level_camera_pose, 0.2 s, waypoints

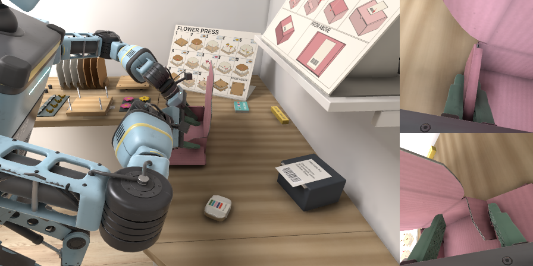R -7 441 704, 66 54 52, 0 70 -72, 60. L -13 495 921, 64 77 1, 1 1 -100, 9. Base. Camera 517, 1 53 85, 100 -2 0
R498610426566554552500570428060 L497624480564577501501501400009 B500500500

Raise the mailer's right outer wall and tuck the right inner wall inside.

R498614430566559546501561420054 L497626480567575501502500400000
